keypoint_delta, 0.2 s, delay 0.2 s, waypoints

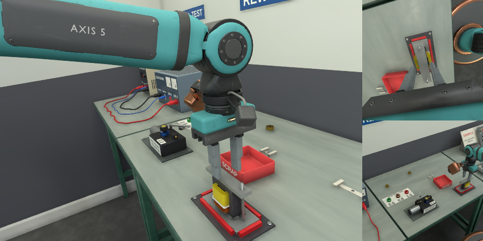R 58 252 393, 0 100 -1, -89 0 -45, 36. Camera 357, -4 34 94, 99 12 0

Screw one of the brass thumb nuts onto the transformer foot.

R546482579506500511495501489
